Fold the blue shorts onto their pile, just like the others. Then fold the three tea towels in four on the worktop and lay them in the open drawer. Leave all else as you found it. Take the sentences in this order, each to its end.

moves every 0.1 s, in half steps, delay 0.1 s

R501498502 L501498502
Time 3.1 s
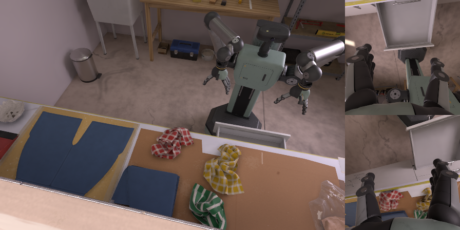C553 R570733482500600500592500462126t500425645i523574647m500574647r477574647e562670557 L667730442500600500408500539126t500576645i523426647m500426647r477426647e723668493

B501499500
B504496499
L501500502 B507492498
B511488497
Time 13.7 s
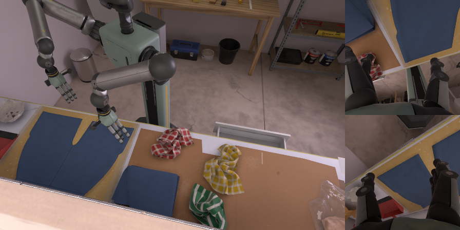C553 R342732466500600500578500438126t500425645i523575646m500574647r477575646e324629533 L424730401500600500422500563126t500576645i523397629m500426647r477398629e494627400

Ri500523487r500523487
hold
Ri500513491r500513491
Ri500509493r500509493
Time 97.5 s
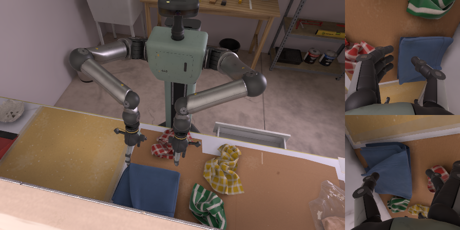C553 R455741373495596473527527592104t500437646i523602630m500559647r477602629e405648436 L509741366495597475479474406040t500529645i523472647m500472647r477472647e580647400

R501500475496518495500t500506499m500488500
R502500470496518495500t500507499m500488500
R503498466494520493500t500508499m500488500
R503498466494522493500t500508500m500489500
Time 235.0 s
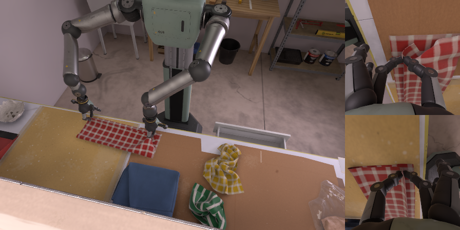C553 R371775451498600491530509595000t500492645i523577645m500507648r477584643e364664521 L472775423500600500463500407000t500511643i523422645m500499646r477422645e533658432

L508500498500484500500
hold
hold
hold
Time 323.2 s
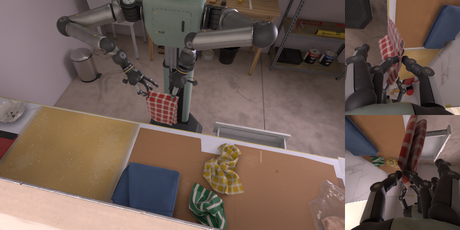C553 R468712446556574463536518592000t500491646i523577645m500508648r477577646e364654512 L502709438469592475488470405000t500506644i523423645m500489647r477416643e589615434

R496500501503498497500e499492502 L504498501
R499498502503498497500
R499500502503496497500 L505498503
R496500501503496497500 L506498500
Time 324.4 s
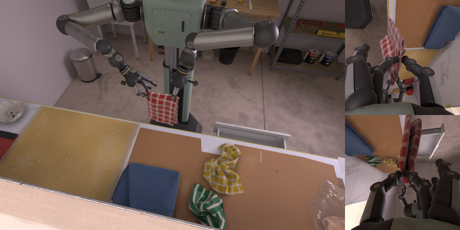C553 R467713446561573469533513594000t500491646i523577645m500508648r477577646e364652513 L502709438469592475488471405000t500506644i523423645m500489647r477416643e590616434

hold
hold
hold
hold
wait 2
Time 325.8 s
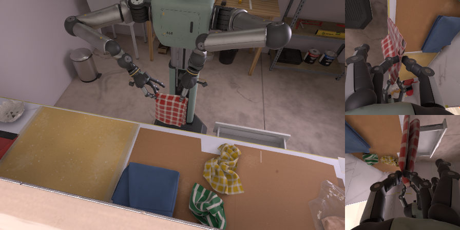C553 R481713443561573469533513594000t500491646i523577645m500508648r477577646e378653510 L516709435469592475488471405000t500506644i523423645m500489647r477416643e604616432

B499551499
B499555499
B498558500
B498562500
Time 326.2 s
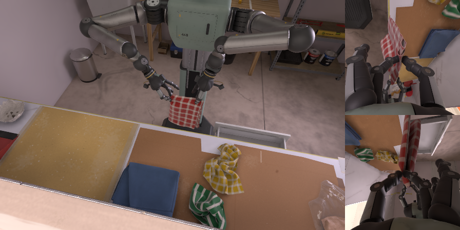C553 R502713439561573468533513593000t500491646i523577645m500508648r477577646e399652507 L537709431469592475487471405000t500506644i523423645m500489647r477416643e624616427

B498565499
B499568499
B499570499
B498571500
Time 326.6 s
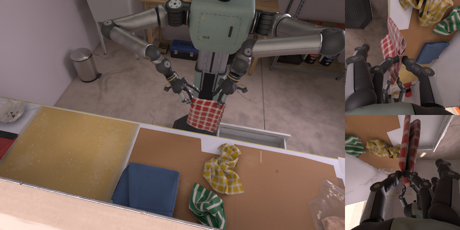C553 R534712433560573468533513593000t500491646i523577645m500508648r477577646e434652500 L568709425469592476487470405000t500506644i523423645m500489647r477416643e660615420

B498572499
B498571499
B498571499
B498571500
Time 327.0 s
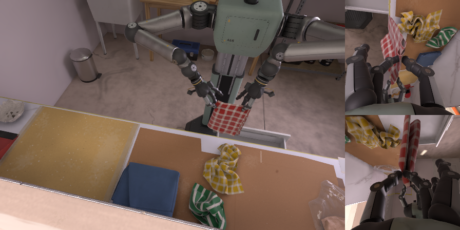C553 R561713427560573468533513593000t500491646i523577645m500508648r477577646e458652496 L596709419469592476487471405000t500506644i523423645m500489647r477416643e683615415

B499569499
B499567499
B498563499
B498560500
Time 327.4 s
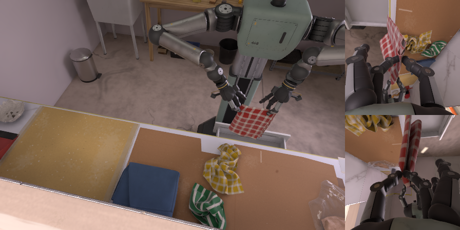C553 R591713421560573468534513593000t500491646i523577645m500508648r477577646e488652490 L625709413469592476487471405000t500506644i523423645m500489647r477416643e712615409

B499557500
B499551499
B499547499
B499542500
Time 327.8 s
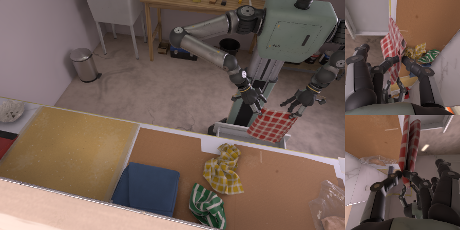C553 R615712416560573468534513593000t500491646i523577645m500508648r477577646e512652485 L650709408469592476487471405000t500506644i523423645m500489647r477416643e737616404

B499536500
B499530499
B499524499
B499518500
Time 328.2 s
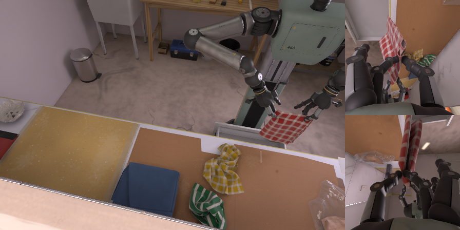C553 R632713413560573468534513593000t500491646i523577645m500508648r477577646e528652482 L666709404469592476486471405000t500506644i523423645m500489647r477416643e753616400

B500512500
hold
hold
hold
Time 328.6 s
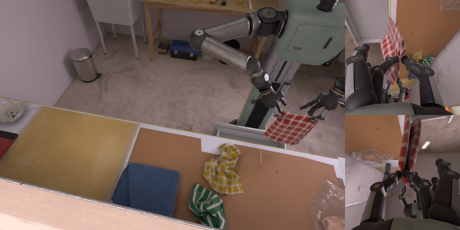C553 R637712412560573468534513593000t500491646i523577645m500508648r477577646e534652481 L672709403469592476486471405000t500506644i523423645m500489647r477416643e758616399

hold
hold
hold
hold
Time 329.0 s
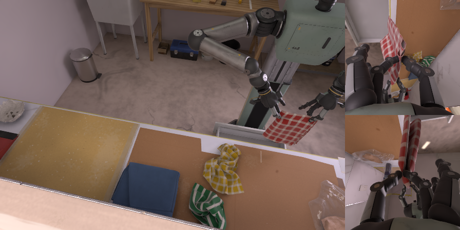C553 R636713412560573468534513593000t500491646i523577645m500508648r477577646e534652481 L670709404469592476486471405000t500506644i523423645m500489647r477416643e758615399

hold
hold
hold
R501498502
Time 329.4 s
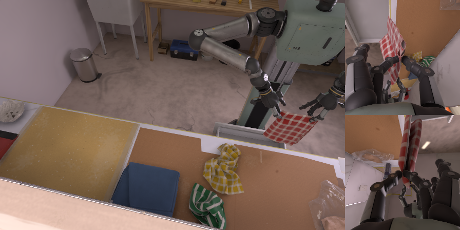C553 R636713412560573468534513593000t500491646i523577645m500508648r477577646e534652481 L671709403469592476486471405000t500506644i523423645m500489647r477416643e758615399

hold
hold
hold
hold
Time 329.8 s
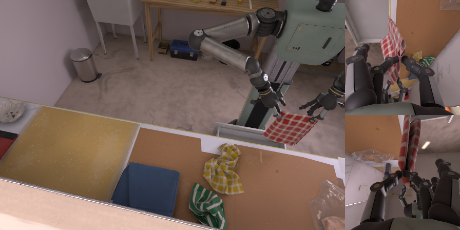C553 R636713412560573468534513593000t500491646i523577645m500508648r477577646e534652481 L671709403469592476486471405000t500506644i523423645m500489647r477416643e758615399

R501504504 L502504501
R503510503 L502510501
R504514501 L505516503
R504518501500498500500 L507520502501500498500
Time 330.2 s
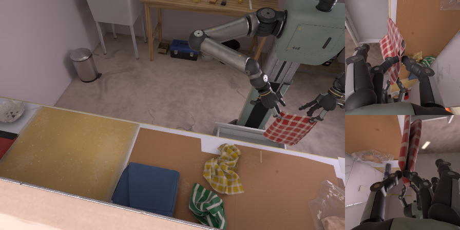C553 R637715412560573468534513593000t500491646i523577645m500508648r477577646e534654480 L671711403469592476486471405000t500506644i523423645m500489647r477416643e758617398

R506522500 L508522500
R506524500 L506524500502500499500
R506526500 L507528502504500499500
R504526499 L507528502
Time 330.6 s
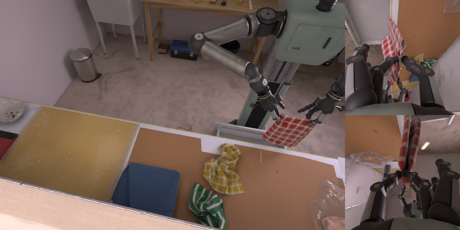C553 R638720411560573468533513593000t500491646i523577645m500508648r477577646e535656479 L672717403470593478486473405000t500506644i523423645m500489647r477416643e758621397

R503524497500498500500 L503524497501500498500
R500520494 L502518491
R497518482 L498516478502500499500
R494516473502498499500 L494514464504500499500
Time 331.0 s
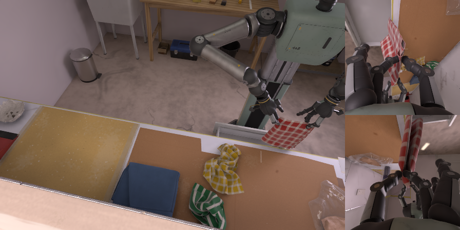C553 R638725409561573469532513594000t500491646i523577645m500508648r477577646e535658478 L672721401471593479486474405000t500506644i523423645m500489647r477416643e757624396

R493514462 L493512454504502499500e502508499
R491512455 L492512450e498506499
R489512455 L492512450502500499500
R490512459 L491514457502500499500
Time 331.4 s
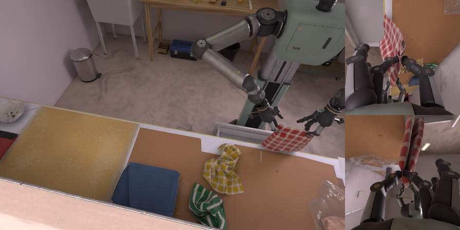C553 R636729399561573470531512594000t500491646i523577645m500508648r477577646e538660472 L670725390472594481485477404000t500506644i523423645m500489647r477416643e758627396

R491512461501500502500 L492514459
R491512463 L493514460502502501500
R491512463501498504500 L494514460
R492514465e517498466 L494514460502500499500
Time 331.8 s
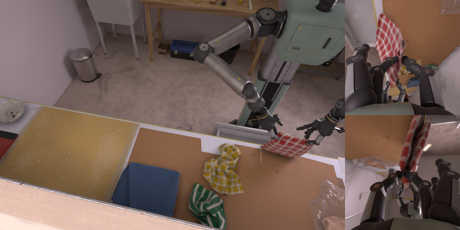C553 R634732390561574472530511595000t500491646i523577645m500508648r477577646e541662466 L668729380472594483484478404000t500506644i523423645m500489647r477416643e756630395

R492516465501500504500 L493516460
R492516465 L493518462502500499500
R492516467502500501500 L494520464
R493520469503500503500 L494522466502502499500
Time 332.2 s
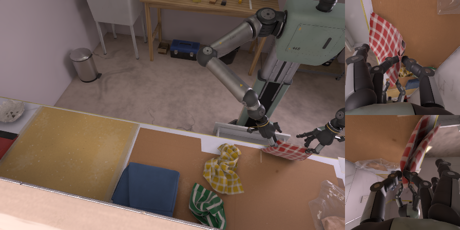C553 R632735383560575472530511595000t500491646i523577645m500508648r477577646e544662462 L666733372472595485484480403000t500506644i523423645m500489647r477416643e754632394

R492522471501500504500 L495524468e475514493
R493524471501500504500 L494526466e473510493
R493526471501500504500 L494528466500500500500e473516493
R492526471501500504500 L495530468502500499500
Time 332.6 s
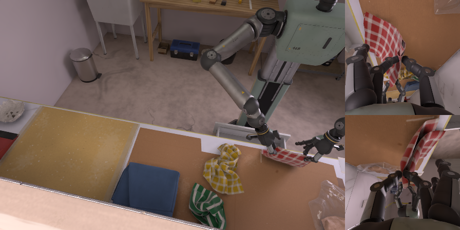C553 R631741375558577474529510595000t500491646i523577645m500508648r477577646e548663456 L664739365472595486483481403000t500506644i523423645m500489647r477416643e750635392

R492526471502500506500 L495530470
R494530473 L495530470502500499500
R495530474501500504500 L496530472
R493530477501498504500 L496532472
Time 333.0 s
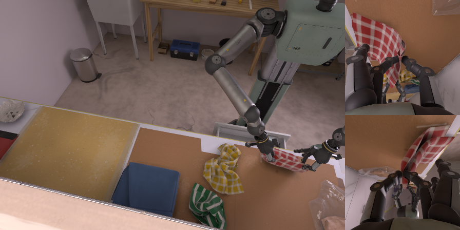C553 R629747369556579475529509595000t500491646i523577645m500508648r477577646e553665450 L663746357473595488483483403000t500506644i523423645m500489647r477416643e745640391

R493528475502498506500 L496532472502500499500
R493530475502500506500 L496532472
R493530477502500506500 L497534474502500499500
R494532479502500506500 L497534474502502499500
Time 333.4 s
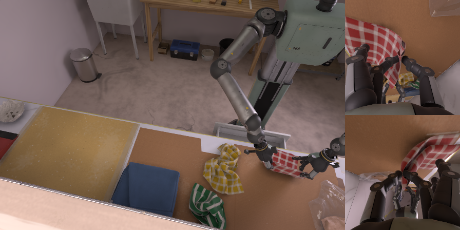C553 R628754362554581477527509596000t500491646i523577645m500508648r477577646e559667444 L661753351473596490483485403000t500506644i523423645m500489647r477416643e739645391

R494532479502500506500 L497534474502502499500
R494532479500500506500 L497534476502500499500
R494530479500500506500 L498534478501500498500
R494528479502500506500 L498532478501500498500
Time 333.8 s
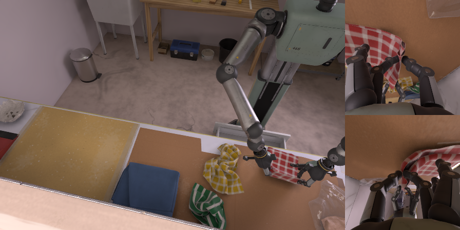C553 R627761357550583478527509596000t500491646i523577645m500508648r477577646e566669439 L660761345473596492482487403000t500506644i523423645m500489647r477416643e732651391

R494526481 L498528480502500499500
R493524483502500506500 L499526482502500499500
R494520487502500506500 L497522484502500499500
R496516487503500503500 L500520487502500499500
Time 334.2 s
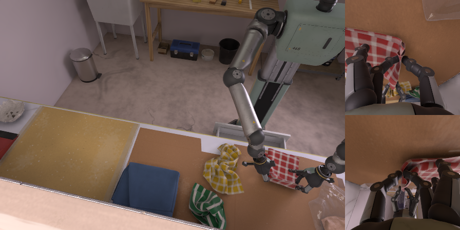C553 R626767352548585479526509596000t500491646i523577645m500508648r477577646e574671434 L659768341474596494481489402000t500506644i523423645m500489647r477416643e724657392

R495514491503500503500 L501516489502500499500
R496510493501500504500 L500514492502500499500
R496506495 L500510494501500498500
R497504497501500502500 L501504496
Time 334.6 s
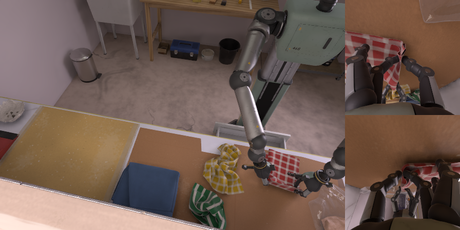C553 R625770349546587481525508596000t500491646i523577645m500508648r477577646e580672431 L658772338474596496481491402000t500506644i523423645m500489647r477416643e718662393

L502502499500500500500
hold
R499498504
hold
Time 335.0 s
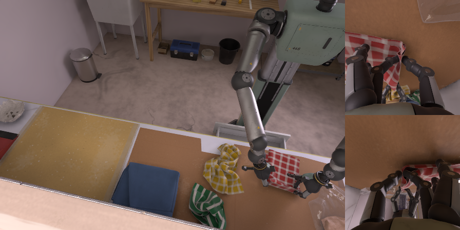C553 R625771348546587481525508596000t500491646i523577645m500508648r477577646e583672430 L658772337474597497481491402000t500506644i523423645m500489647r477416643e715663394

Rt500526485r500501499 Lt500479487m500537477r500495497
Rt500518489i500507497m500471482r500507496 Lt500487492i500493497m500528485
R497498503t500502496i500514492m500492494r500514492 Lt500503498i500486492m500508495r500490493
Rt500491499i500521487m500508498r500519489 Lt500514500i500477485m500493499r500488491
R499498504t500490499m500511499r500517489 Lt500515501i500483488m500490500
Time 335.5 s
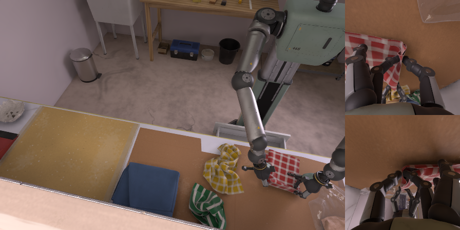C553 R625771348546587481525508596000t500490646i523583642m500508648r477583642e583672430 L658772337474597497481491402001t500508644i523416643m500490647r477412640e715663394

Rt500489500i500511492m500514500r500512491 Lt500514501i500488491m500488501r500491493
Rt500494500i500506495m500507500r500506495 Lt500507501m500494501
Rt500498500m500502500 Lt500502500m500498500
Lt500499500r500496496
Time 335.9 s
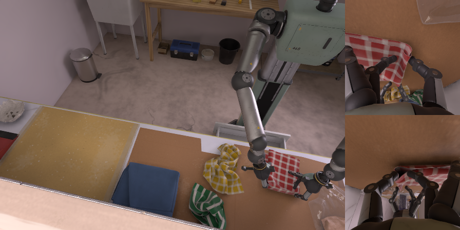C553 R624771348546587481525508596022t500480645i523601631m500519646r477601631e583672430 L658773337474597497481491402026t500523645i523398629m500479647r477402633e716663394

R501498504 Lm500501500r500496496
R499498502 L501498502
Lr500498498
R501496502
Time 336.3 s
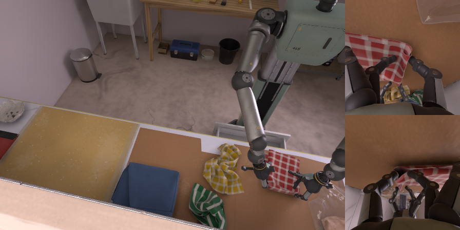C553 R624771348546587481525508596021t500480645i523602630m500518646r477602629e583672430 L658773337474597497481491402025t500522645i523397629m500480647r477402633e715663394

R501496502
Lr500497498
hold
Lr500496497
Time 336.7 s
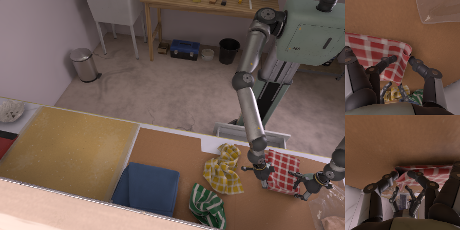C553 R624771348546587481525508596021t500480645i523602629m500518646r477602629e583672430 L658773337474597497481491402024t500522645i523397629m500480647r477403634e715663394

R499498504 Lr500496496
hold
Lr500497497
Lr500497498
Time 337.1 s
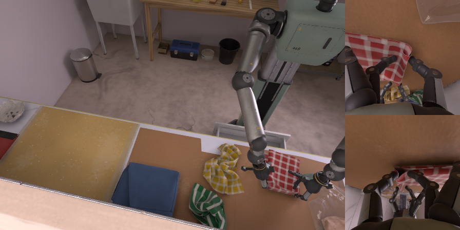C553 R624771348546587481525508596021t500480645i523602629m500518646r477602629e583672430 L658773337474597497481491402024t500522645i523397629m500480647r477401632e715663394

L503496503
L505496503
hold
Lr500499499
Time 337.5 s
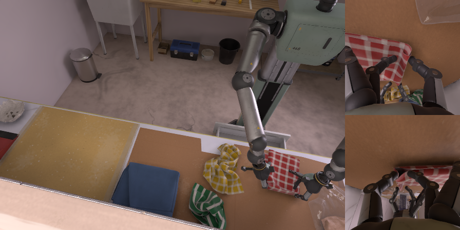C553 R624771348546587481525508596021t500480645i523602629m500518646r477602629e583672430 L658772337474597497481491402024t500522645i523397629m500480647r477398629e715663394

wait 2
R491494505 L506488505
R479490508 L507478504
R466482512501500502500 L513466502
R461472516501500504500 L515456502
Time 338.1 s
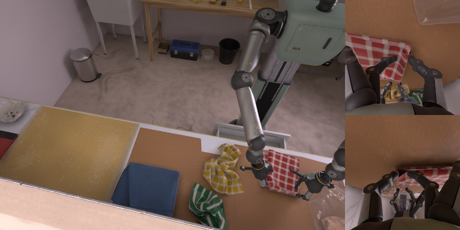C553 R621770348546587481526508596021t500480645i523602629m500518646r477602629e581671430 L659770336474597496481491402024t500522645i523397629m500480647r477397629e717661394

R461458518502500508500 L518448499499500498500
R468450520502500514500 L520448503
R471440523503500518500 L519446507501500496500
R477436528506500519500 L522448510500500494500
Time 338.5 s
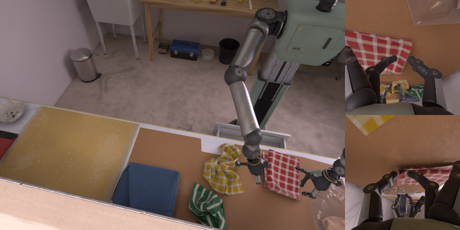C553 R612761352538591482525508596021t500480645i523602629m500518646r477602629e570663434 L663759336476597496481491402024t500522645i523397629m500480647r477397629e725651391

R477440530506500519500 L521450515498500492500
R478444531505500517500 L525450520498500492500
R479446533505500515500 L525452528500500492500e520456498
R478446538505500515500e483456505 L524452533500500494500
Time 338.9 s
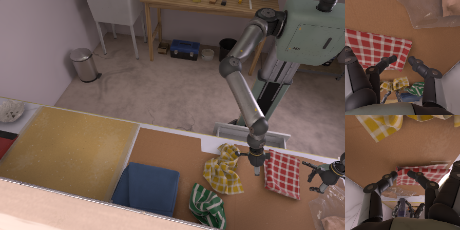C553 R607748358526595485524509597021t500480645i523602629m500518646r477602629e564653436 L668748339481598495480491402024t500522645i523397629m500480647r477397629e732641390

R479448542505498517500 L526454538500500494500
R481446541503498518500 L528454540498500492500
R485456542505500515500 L527464542498500492500
R488458539504500513500 L524466539500500494500
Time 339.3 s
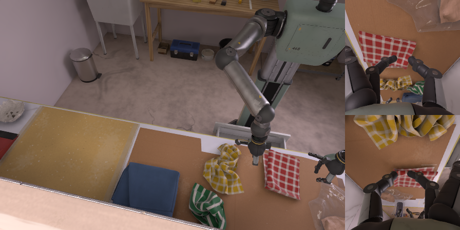C553 R602739366515598487522509597021t500480645i523602629m500518646r477602629e560646438 L673740346486599494480491402024t500522645i523397629m500480647r477397629e738634391

R491468532503500510500 L520474532501500496500
R492478521502500506500 L511482522
R497490511501500504500 L506490513499500498500
R499496504
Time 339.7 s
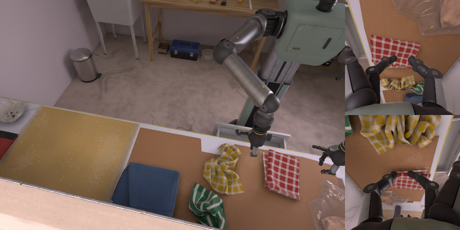C553 R600732372507599489522509597021t500480645i523602629m500518646r477602629e557641441 L677734353489599493480491402024t500522645i523397629m500480647r477397629e744629392

hold
hold
hold
hold
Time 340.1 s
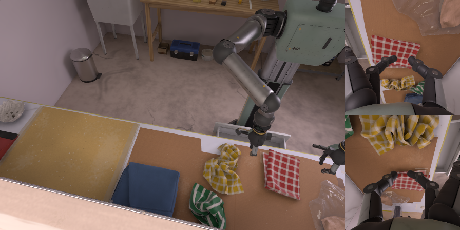C553 R599731372507599489522509597021t500480645i523602629m500518646r477602629e557641441 L677734353490599493480491403024t500522645i523397629m500480647r477397629e743629392

R503498503
R502498501
R502498501
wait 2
B500497500
B500489500
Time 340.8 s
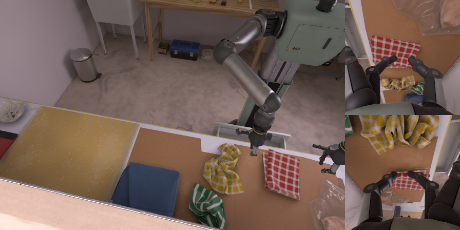C553 R600731372507599489522509597021t500480645i523602629m500518646r477602629e558641441 L677734353490599493480491403024t500522645i523397629m500480647r477397629e743629392

B501478501
B501467501
B501457501
B501448501
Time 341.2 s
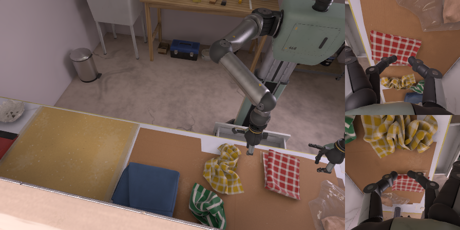C553 R593731373506599490521509597021t500480645i523602629m500518646r477602629e549641442 L671734354489599493480491402024t500522645i523397629m500480647r477397629e735629394

B502443501
B502439502
B502438502
B502439502
